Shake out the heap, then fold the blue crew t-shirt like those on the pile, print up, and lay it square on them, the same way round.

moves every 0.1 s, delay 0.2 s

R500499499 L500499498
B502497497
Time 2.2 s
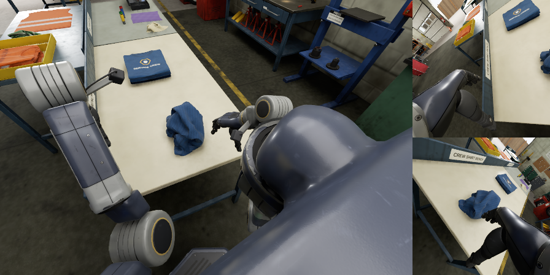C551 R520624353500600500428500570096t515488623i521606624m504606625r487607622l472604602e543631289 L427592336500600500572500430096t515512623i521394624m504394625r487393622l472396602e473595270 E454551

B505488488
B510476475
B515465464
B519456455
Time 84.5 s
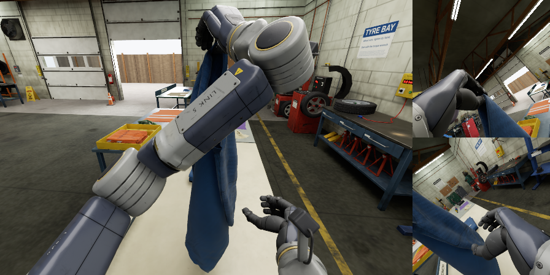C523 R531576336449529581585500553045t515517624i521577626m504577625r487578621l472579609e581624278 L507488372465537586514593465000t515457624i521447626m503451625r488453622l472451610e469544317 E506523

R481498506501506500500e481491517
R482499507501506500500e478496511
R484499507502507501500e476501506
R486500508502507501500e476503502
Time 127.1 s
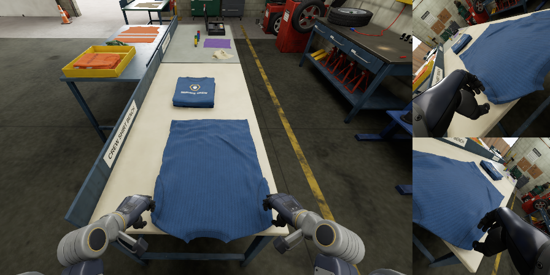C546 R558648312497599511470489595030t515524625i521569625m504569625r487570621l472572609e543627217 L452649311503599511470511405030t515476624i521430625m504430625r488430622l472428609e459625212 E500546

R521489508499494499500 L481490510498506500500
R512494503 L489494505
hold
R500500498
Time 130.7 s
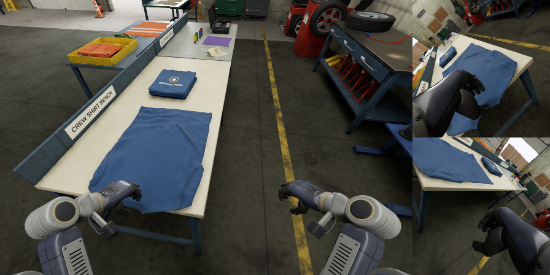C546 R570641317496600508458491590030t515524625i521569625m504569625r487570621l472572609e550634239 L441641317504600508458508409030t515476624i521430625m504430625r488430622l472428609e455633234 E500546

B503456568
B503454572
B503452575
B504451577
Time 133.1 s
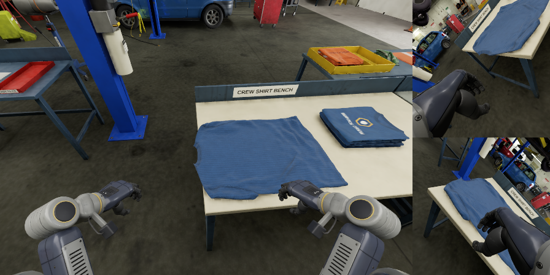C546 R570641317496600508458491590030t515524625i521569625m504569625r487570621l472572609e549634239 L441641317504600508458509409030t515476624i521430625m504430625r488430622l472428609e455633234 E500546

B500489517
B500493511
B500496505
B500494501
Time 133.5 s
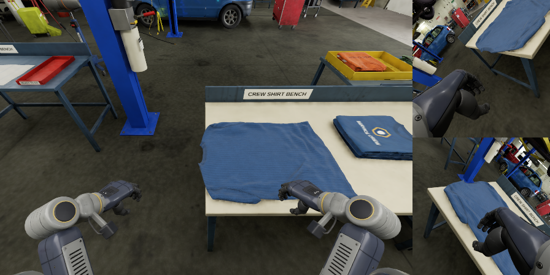C546 R570641317496600508458491590030t515524625i521569625m504569625r487570621l472572609e549634238 L441641317504600508458508409030t515476624i521430625m504430625r488430622l472428609e454633233 E500546

B502486499
B504476500
B505466500
B505457500
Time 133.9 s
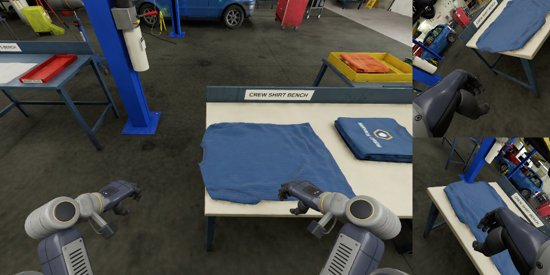C546 R571641317496600508458491590030t515524625i521569625m504569625r487570621l472572609e551634239 L442642317504600508458509409030t515476624i521430625m504430625r488430622l472428609e456633234 E500546

B507449500
B508443500
B508439500
B509437500
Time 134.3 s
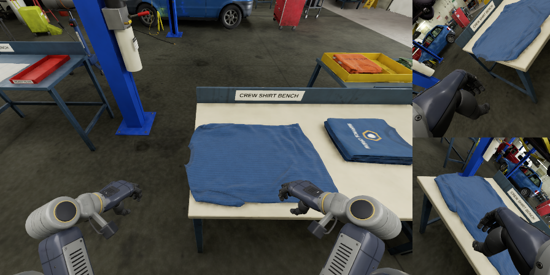C546 R570641317496600508458491590030t515524625i521569625m504569625r487570621l472572609e553634239 L442641317504600508458509409030t515476624i521430625m504430625r488430622l472428609e459633234 E500546

B509436500
B509436500
B509437501
B508441501
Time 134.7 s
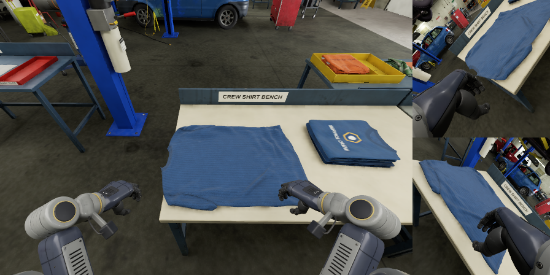C546 R570641317496600508458491590030t515524625i521569625m504569625r487570621l472572609e550634239 L441641317504600508458508409030t515476624i521430625m504430625r488430622l472428609e455633234 E500546

B507446500
B506453500
B506461500
B505469500
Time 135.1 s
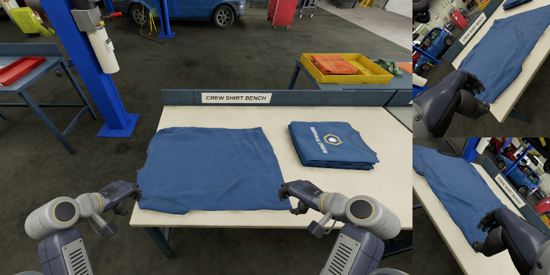C546 R569641317495600508458491590030t515524625i521569625m504569625r487570621l472572609e549634238 L441641317503600508458508409030t515476624i521430625m504430625r488430622l472428609e454633233 E500546

B503478500
B501489500
hold
hold
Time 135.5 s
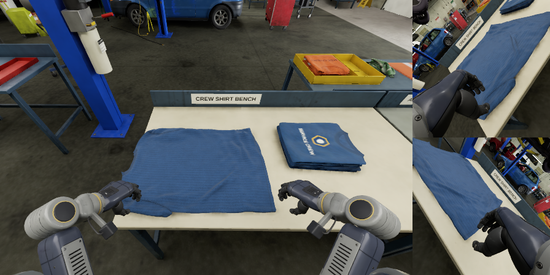C546 R569641317495600508458491590030t515524625i521569625m504569625r487570621l472572609e548634238 L440641317503600508458508409030t515476624i521430625m504430625r488430622l472428609e454633233 E500546

hold
hold
hold
hold
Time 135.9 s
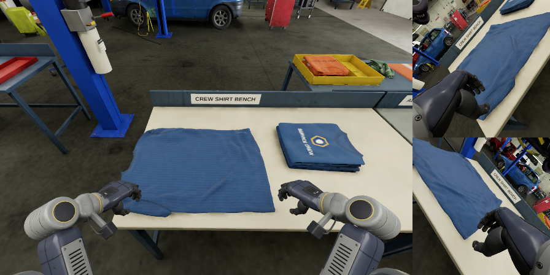C546 R570641317496600508458491590030t515524625i521569625m504569625r487570621l472572609e550634239 L441641317504600508459509409030t515476624i521430625m504430625r488430622l472428609e456633234 E500546

hold
hold
hold
hold
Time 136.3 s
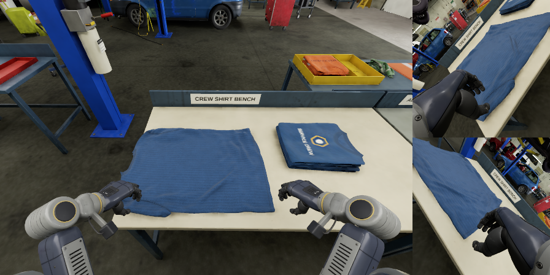C546 R570641317496600508458491590030t515524625i521569625m504569625r487570621l472572609e549634239 L441641317504600508458508409030t515476624i521430625m504430625r488430622l472428609e454633234 E500546

E500507
E500527
E500549
E500558
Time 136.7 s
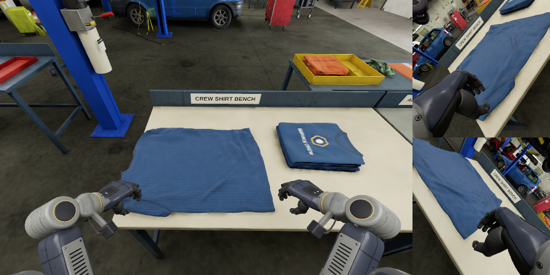C546 R570641317496600508458491590030t515524625i521569625m504569625r487570621l472572609e550633239 L441641317504600508458508409030t515476624i521430625m504430625r488430622l472428609e455633234 E500546

E500545
hold
hold
hold
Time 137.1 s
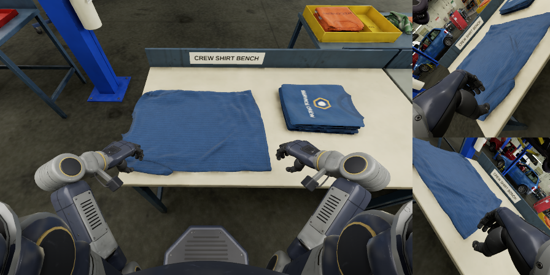C558 R570638320496600508458491590030t515524625i521569625m504569625r487570621l472572609e550631242 L441638320504600508458508409030t515476624i521430625m504430625r488430622l472428609e455630237 E500558

hold
hold
hold
R497503502499503500500t500498499i500502500m500502500r500502500l501502500 L498503501499497500500t500503500i500497500m500497500r500497500l500497500
R493507505499506500500t500495499i500505500m500505500r500505500l501505500 L495507504499494500500t500505500i500495500m500495500r500495500l500495500
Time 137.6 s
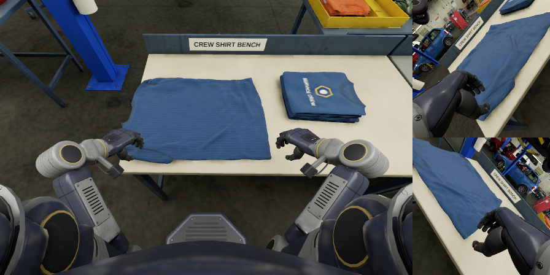C560 R570638321496600508458491590030t515524625i521569625m504569625r487570621l472572609e550630242 L441638321504600508458508409030t515476624i521430625m504430625r488430622l472428609e455629237 E500560

R489512507498509499500 L493512507498492501500m500496500
R488516508498511499500t500497500l500503500 L491516507498490501500
R489519508498511499500 L491519507498488501500
R490520507497511499500 L492520506497488501500
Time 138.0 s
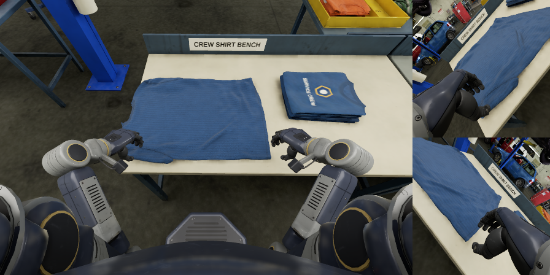C560 R567642324497600506468494594039t515520624i521574625m504574625r487574621l473576609e549630239 L439642324502600505467506406039t515480624i521426625m504426625r488425622l472423609e455629237 E500560

R491522506497512499500 L493521505497489501500
R493523505498512499500 L494523504498489501500
R495524504499508499500 L494524503499492501500
R496524502499505499500 L495524502499495501500
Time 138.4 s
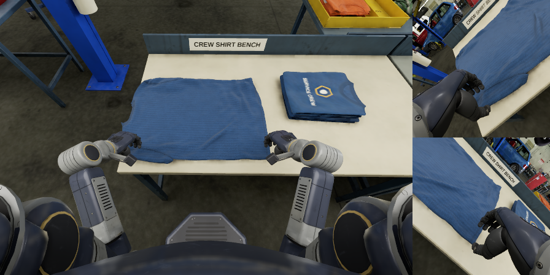C560 R562653327499600501487499599040t515519624i521574625m504574625r487575621l473577609e549628232 L435653326501600501487501401040t515480624i521425625m504426625r488425622l472423609e455629234 E500560

R497522501 L496522501
R499517501 L498517500
R500509500 L499509499
hold
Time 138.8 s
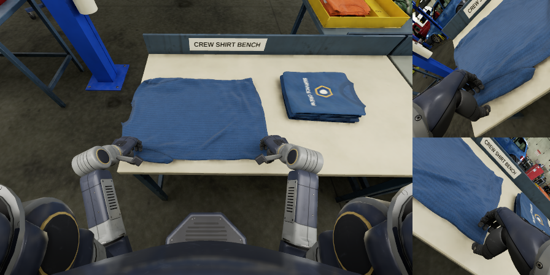C560 R561662328500600500492500600040t515519624i521574625m504574625r487575621l473577609e549628230 L433662327500600499491499400040t515480624i521425625m504426625r488425622l472423609e455628233 E500560

hold
R500499499
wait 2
R500500499 L500500499
R500501499
R500502499 L500501499
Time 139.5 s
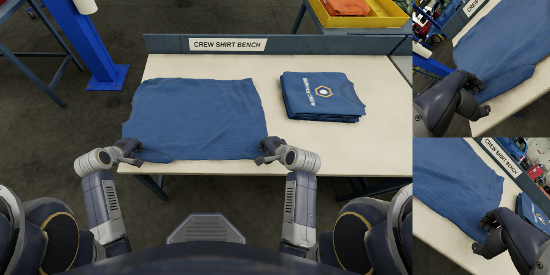C560 R561663328500600500492500600040t515519624i521574625m504574625r487575621l473577609e549627229 L433663327500600500491499400040t515480624i521425625m504426625r488425622l472423609e455628232 E500560

R500502499
R500502499
hold
hold
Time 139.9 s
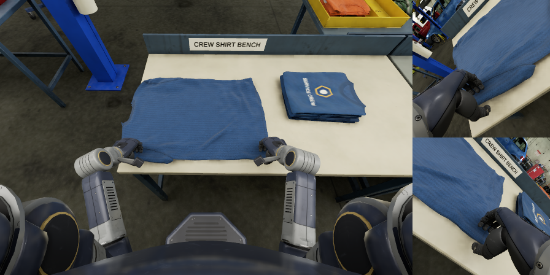C560 R561664329500600500492500600040t515519624i521574625m504574625r487575621l473577609e549627229 L433664327500600500491500400040t515480624i521425625m504426625r488425622l472423609e455628232 E500560

hold
R500500499 L500500499
R500502499 L500501499
R500503499 L500501499
R500503499 L500501499
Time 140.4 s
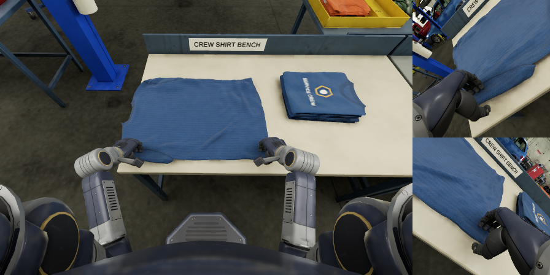C560 R561665329500600500492500600040t515519624i521574625m504574625r487575621l473577609e549627229 L433664327500600500491500400040t515480624i521425625m504426625r488425622l472423609e455628232 E500560

R500503499 L500501499
R500503499
R500503499 L500500499
R500503499 L500501499
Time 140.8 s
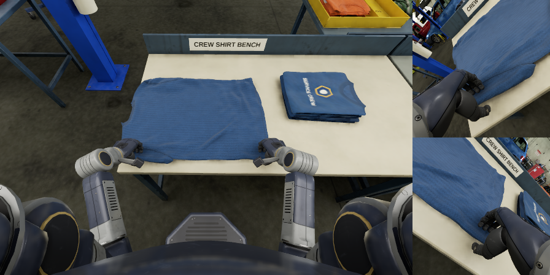C560 R561667328500600500492500600040t515519624i521574625m504574625r487575621l473577609e549627228 L433665327500600500491500400040t515480624i521425625m504426625r488425622l472423609e455628232 E500560

R500503499
R500504499
hold
Ri500501501 L500501500
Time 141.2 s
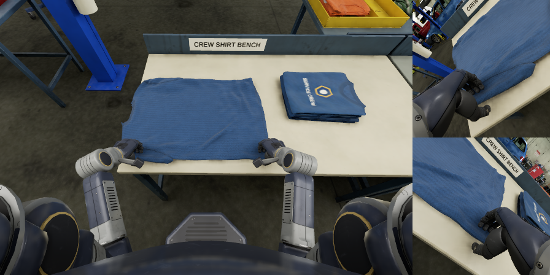C560 R561667329500600501492499600039t515519624i521574625m504574625r487575621l473577609e549627228 L433665328500600500491500400040t515480624i521425625m504426625r488425622l472423609e455628232 E500560

Rm500502501
Ri500502501
L500500499
L500501499
Ri500503500m500502501
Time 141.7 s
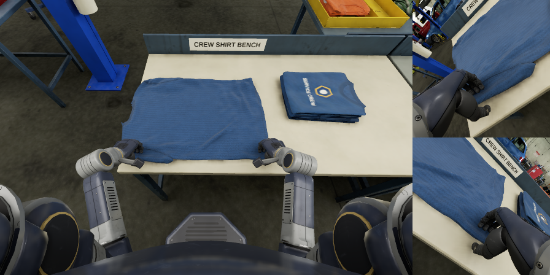C560 R561667329500600501492499600039t515519624i521573625m504574625r487575621l473577609e549627228 L433665328500600500491500400040t515480624i521425625m504426625r488425622l472423609e455628232 E500560

hold
L501500500
hold
hold
Rm501503501
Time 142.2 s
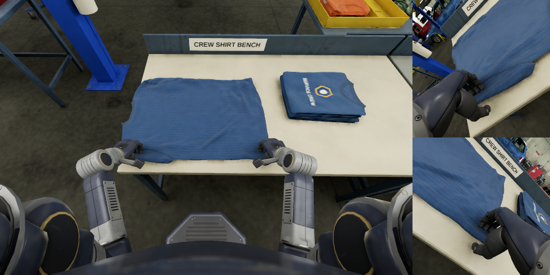C560 R561667329500600501492499600040t515519624i521574625m504574625r487575621l473577609e549627228 L433666328500600500491500400040t515480624i521425625m504426625r488425622l472423609e455628232 E500560

L500500500
L500501500
Ri500502501 L500502500
Rm500502501 L500503500
L500503499
Rm499502501 L500503499
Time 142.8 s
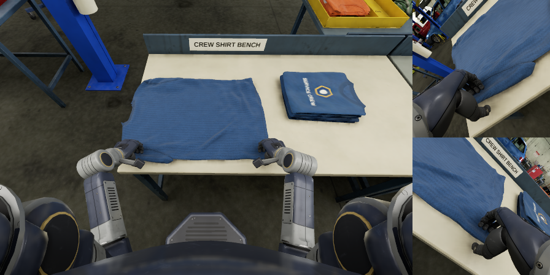C560 R561667329500600501492499600040t515519624i521574625m505574625r487575621l473577609e549627228 L433666328500600500491500400040t515480624i521426625m504426625r488425622l472423609e455628232 E500560

Lm500499500
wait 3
Rt500504500i500494500m500495500r500495500l500496500 Lt500495500i500504500m500504500r500506500l500506500
hold
Rt500504501i500493500m500495500r500495500l500496500 L500502499i500504500m500504500r500506500l500506500
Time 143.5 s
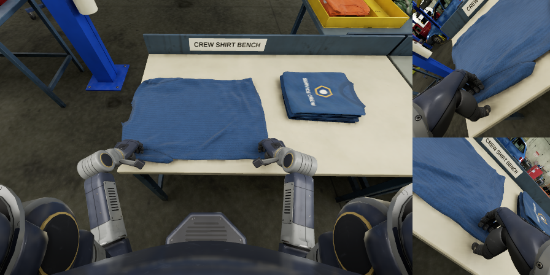C560 R561667329500600501491499600040t515519624i521574626m504575625r487575621l473577609e549627228 L433667328500600500491500400039t515480624i521426625m504426625r488425622l472423609e455628232 E500560

Rt500503500i500493499m500495500r500495500l500495500 Lt500496500i500504500m500504500r500506500l500505500
Rt500504500i500493499m500495500r500495500 Li500504500r500506500l500505500
Rt500505500i500494500m500495500r500495500l500495500 L500501498t500496500i500504500m500504500r500506500l500505500
Ri500496500m500496500r500495500l500495500 Lt500496500i500504500m500504501r500506500l501505500
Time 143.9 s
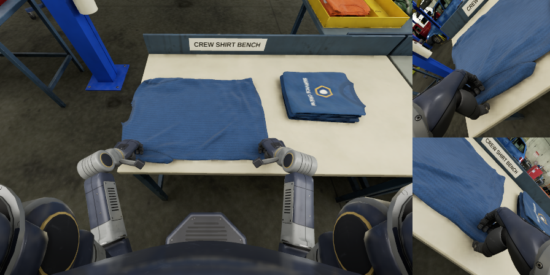C560 R561667329500600501491499600026t515525624i521566625m504567625r487567621l472570609e549627228 L433667328500600500491500400027t515474624i521431625m504432625r488435622l472432609e455628231 E500560

Rt500504500i500496500m500496500r500495500l500495500 Lt500496500i500504500m500504501r500506500l501505500
Rt500505500i500495500m500496500r500495500l500495500 Lt500496500i500504500m500504500r500506500l500505500
Rm500496500r500495500l500494500 L501502499t500496500i500504500m500505500r500506499l500505500
Rt499505500i500496500m500496501r500495500l500495500 Lt500496500i500504500m500505500r500506499l500505500
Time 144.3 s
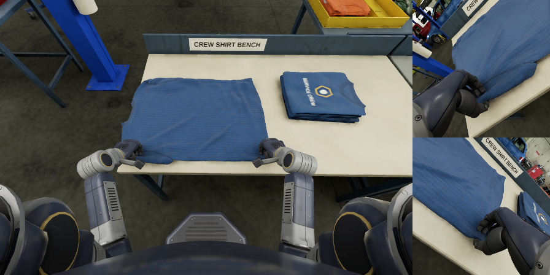C560 R561667329500600501492499600018t516529625i521561625m504562625r487561622l472565609e549627228 L433667328500600500491500400019t515470624i521435625m504436625r488441622l473438609e455628231 E500560

Rt499505500i500495500m500496501r500495500l500494500 Lt500496500i500504500m500504500r500506500l500505500
Rt500505500i500495500m500496500r500495500l500494500 L500502498t500495500i500504500m500505500l500505500
Rt500506500i500495500m500495500r500495500l500494500 Lt500495500i500504500m500505500r500505500l500505500
Rt500507500i500494500m500495500r500495500l500494500 L500503498t500495500i500504500r500504500l500505500
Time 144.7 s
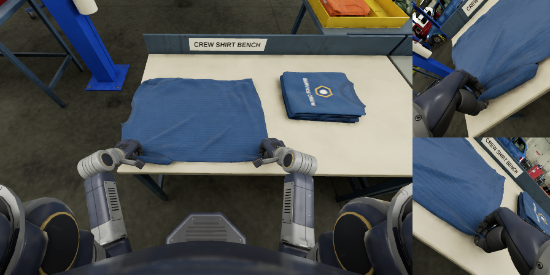C560 R561667329500600501492499600007t515534625i521556626m504557625r487555622l472558609e549627228 L433667328500600500491500400010t515466624i521440625m504442625r488448622l472444609e455628231 E500560

Rt500508499i500494499m500495500r500495500l501494500 Lt500495500i500504500m500505500l500505500
Rt500509499i500496499m500495500r500496500 Lt500494500i500504500m500505500
Rt500505498i500498499m500494499 L500502498t500493499i500505500m500505500
Rt501519493i499490496m501496497 Lt500493499i500505500m500506500
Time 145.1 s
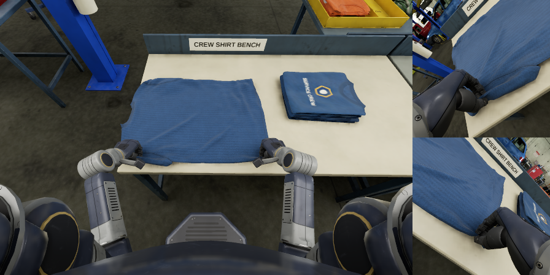C560 R561667329500600501492499600002t515536626i521553626m504553626r487549622l472550610e549627229 L433667328500600500491500400002t515462625i521444625m504446625r488452622l472450609e455628231 E500560

Rt503533485i499482492m501492495 Lt500496498i500507499m500501499
R501504498t505544477i498476489m501490494 Lt501488496i500506498m500503498
Lt502472489i499513494m501507496
Lt504460481i498519491m501511495
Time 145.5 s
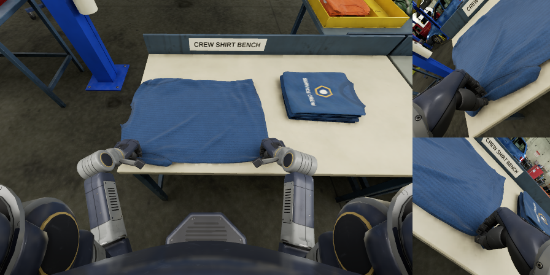C560 R561667329500600501491499600000t514537625i517553626m504552625r487547622l473549610e549627229 L433666328500600500491500400001t515464626i521447626m504448626r488453622l472451609e455628231 E500560

Lt505457477i498522489m501513494
hold
hold
hold
hold
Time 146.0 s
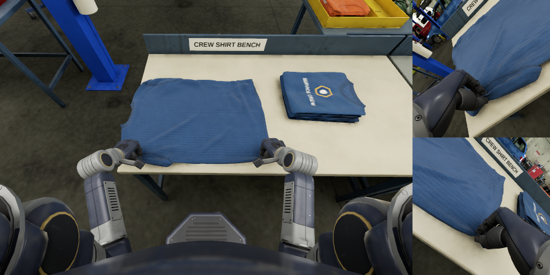C560 R561667329500600501492499600000t515537626i521552626m503553626r487547622l473549610e549627229 L433666328500600500491500400000t516461625i522447626m506448626r488453622l472451609e455628231 E500560

hold
R499503498
hold
Rm502488494
hold
R500500499 L500500500
R500495500 L500495501
R501487502 L499488503
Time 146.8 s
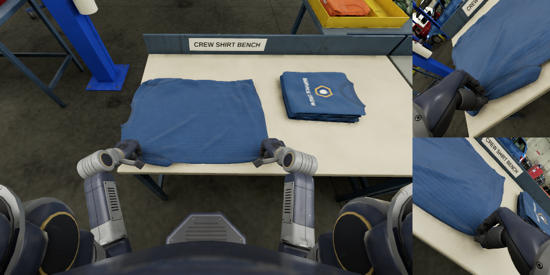C560 R561667329500600501492499600000t516538626i521552626m505553626r487547622l473549610e549627229 L433666328500600500491500400000t516461625i522447626m506448626r488453622l472451609e455628231 E500560

R502480504 L499481506
R502478506 L499478507
R502478507499500500500 L498478508500500499500
R501478509 L498479510
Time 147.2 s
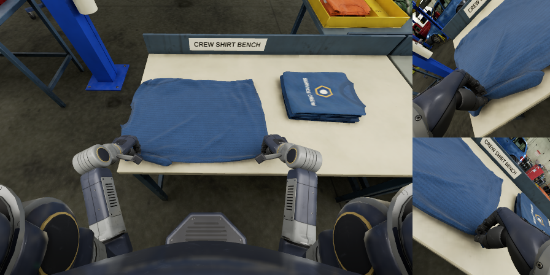C560 R562661330500600500492500600000t516538626i521553626m505553626r487547622l473549610e550628231 L433660330500600500491500400000t516461625i522446626m506448626r488453622l472451609e455629234 E500560

R501478512 L499478513
R501479515 L500478515
R501479516 L500480516
R501483517 L499483517
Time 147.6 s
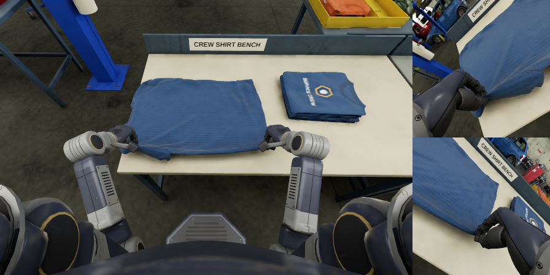C560 R562651335500600499492501600000t516538626i521553626m505553626r487547622l473549610e552630239 L432651335501600500491500400000t516461625i522446626m506448626r488453622l472451609e453630243 E500560

R501488518 L499487518
R500493520 L500493519
R500498521 L500498521
R501502522 L500502522
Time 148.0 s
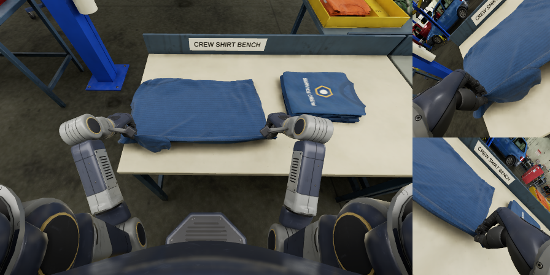C560 R562645343500600499492501600000t516538626i521553626m505553626r487547622l473549610e555631251 L432644343501600499491500400000t516461625i522446626m506448626r488453622l472451609e450631254 E500560

R501504524 L500505523
R500506523 L500507523
R500508519 L500508520
R500511515 L500510515
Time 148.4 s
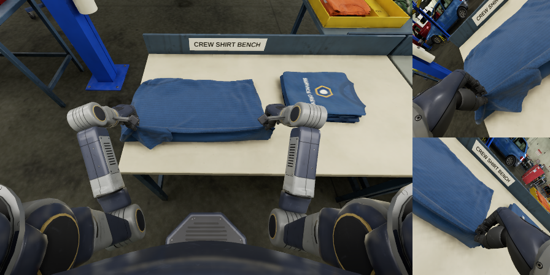C560 R563646354500600499491501600000t516538626i521553626m505553626r487547622l473549610e557630260 L432646353501600499491499400000t516461625i522446626m506448626r488453622l472451609e448630262 E500560

R500514512 L500513511
R500518509 L500517509
R500521507 L500522508
R500522505 L501522506
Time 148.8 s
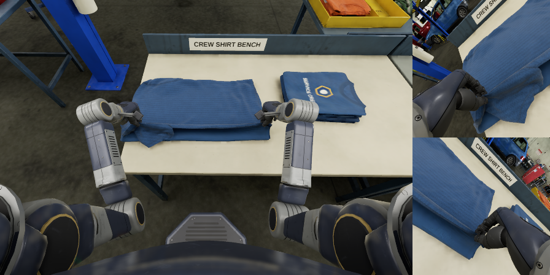C560 R563652360500600499492501600000t516538626i521553626m505553626r487547622l473549610e557630264 L432651360501600499491499400000t516461625i522446626m506448626r488453622l472451609e447629266 E500560

R500519503 L501519502
R500512500 L500512500
R500505499
L499500499
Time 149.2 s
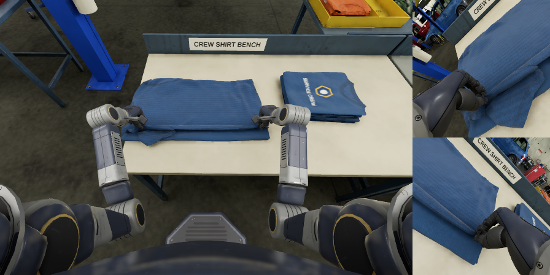C560 R563661363500600499491501600000t516538626i521553626m505553626r487547622l473549610e557630264 L432661362501600499491499400000t516461625i522446626m506448626r488453622l472451609e447629266 E500560

hold
hold
hold
R500499499
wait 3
Rt504539479i498478489m499489494r500501500l499501500 Lt504461479i497521490m499511493r500499500l500499500
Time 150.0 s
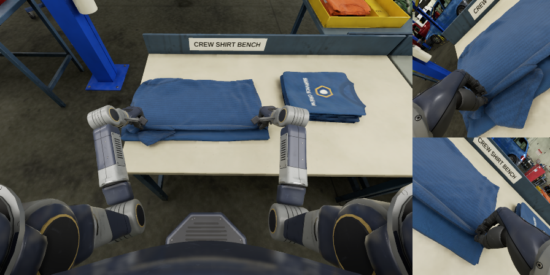C560 R563661363500600499492501600000t516538626i521553626m505553626r487547622l473549610e557630263 L432661362501600500491500400000t516461625i522446626m506448626r488453622l472451609e447629265 E500560

Rt502524489i499491496m499497497r500507501l499505500 Lt502477489i498510495m499503496r499493500l499494501
Rt500501497i500506499m499508499r499518502l498514501 Lt500500497i499494498m499490499r500487501l499485501
Rt500488499i500513499m500512499r500517500l500519500 Lt500512499i499485500m500485500r500485500l500483500
Rt499486500i500514499m500513500 Lt500515500i500487500m500486500r501490499l501489499
Rt499487500m500508500r501505499l501507499 Lt500514501i500491500m500492500r500492499l501494499
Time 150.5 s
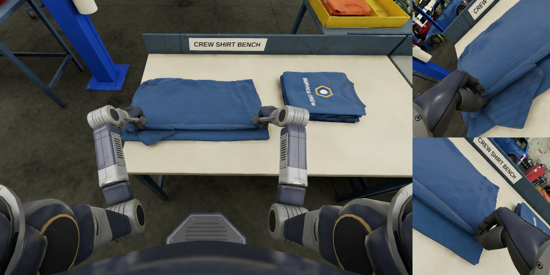C560 R563661363500600499492501600003t516539624i521556626m504558625r487559623l471558610e557630263 L432661362501600500491500400002t515460623i521443625m504443625r487443622l471441610e447629265 E500560

Rt500495500i500503500m500503500l501503499 Lt500505501i500499500m500498500r500495500l501496500
Rt500499500 Li500501500m500501500
Rt500501500m500499500l500501500 Lt500499500
Rt500501500
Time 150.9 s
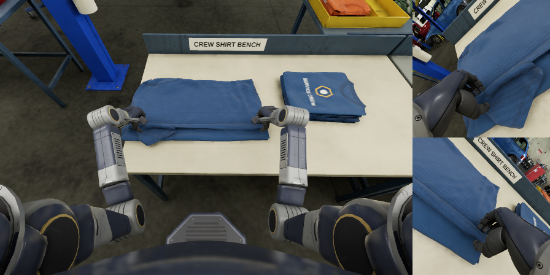C560 R563661363500600499492501600027t515526624i521568625m504568625r487567622l472569609e557630263 L432661362501600500491500400027t515474625i521432625m504432625r487433622l472432609e447629265 E500560

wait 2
R500499504 L501499504
R500499509 L501499510500499501500
R500499514501500501500 L500499516
R500498519 L500499519
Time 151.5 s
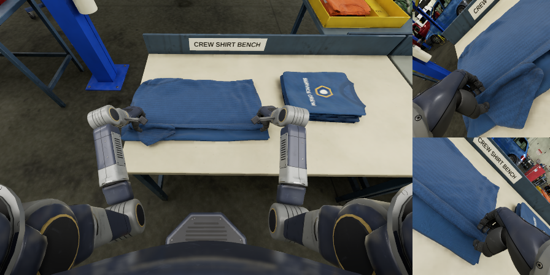C560 R563661364500600499492501600026t515526624i521567625m504567625r488567622l472569609e558629265 L432661364501600500491500400025t515473624i521433625m504433625r488433622l473431610e447629268 E500560

R500496521 L500496521501500500500
R500493520 L500493521
R500489515 L500489515
R500484508 L500484508
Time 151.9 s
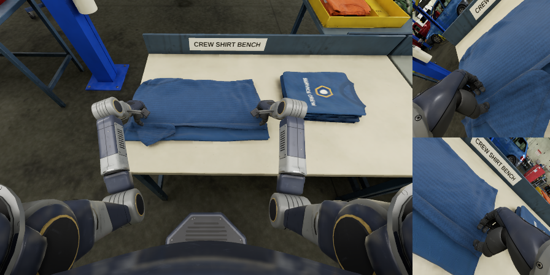C560 R562660371499600500492500600026t515526624i521567625m504567625r488567622l472569609e558628271 L432660372500600500492500400025t515473624i521433625m504433625r488433622l473431610e446627273 E500560

R500480503 L500480503
R500477500 L500478500
R500478495 L500478496
R500480492 L500479492
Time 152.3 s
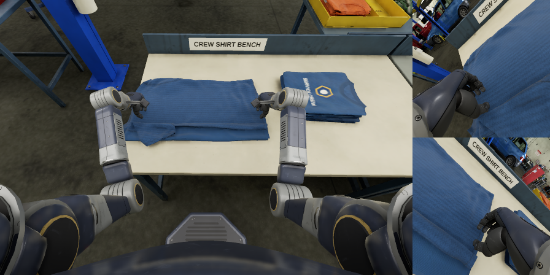C560 R563654376499600500492500600026t515526624i521567625m504567625r488567622l472569609e559626277 L432654376500600500492500400025t515473624i521433625m504433625r488433622l473431610e445625279 E500560

R500484491 L500483491
R500488492 L500488492
R501493494 L500494494
L500498497
